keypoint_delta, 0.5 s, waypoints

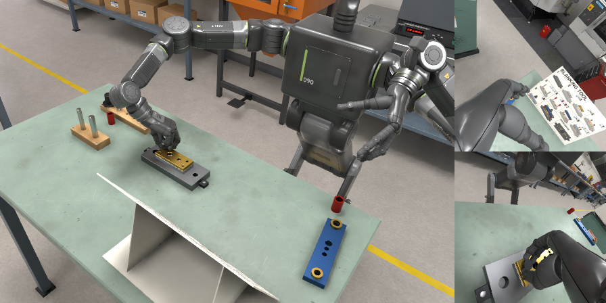R -170 748 939, 0 100 0, 100 0 2, 14, tips 14 32 124, 24 60 125, 6 62 125, -10 40 61, -20 39 55. L 291 447 636, -88 47 -4, -25 -40 88, 96, tips 15 12 123, 21 -106 124, 4 -106 125, -13 -107 122, -28 -104 102. Base. Camera 816, 3 63 77, 100 -5 0

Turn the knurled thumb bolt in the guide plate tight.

R500500500524500519476500482t503518494i498491497m499491496r500501496l500501497 L501500500499500501499499501 B500500500
